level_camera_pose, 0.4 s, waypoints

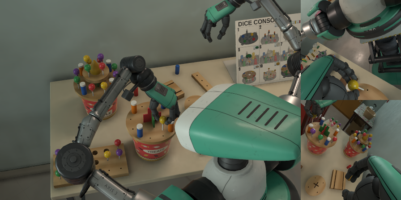R 231 769 1030, 1 100 0, -98 1 -21, 22, tips 15 28 125, 24 65 126, 7 65 126, -10 40 66, -22 40 59. L 39 869 725, -1 100 -1, -96 -1 29, 18, tips 15 -29 124, 23 -61 125, 6 -62 125, -10 -43 56, -22 -42 51. Base. Camera 1126, 0 73 68, 100 0 0
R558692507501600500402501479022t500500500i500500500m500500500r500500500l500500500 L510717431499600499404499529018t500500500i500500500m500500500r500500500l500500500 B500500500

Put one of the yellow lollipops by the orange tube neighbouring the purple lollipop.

Rl501500500 L510721432499600499406499533003t501491498i499505498m500502499r500500501
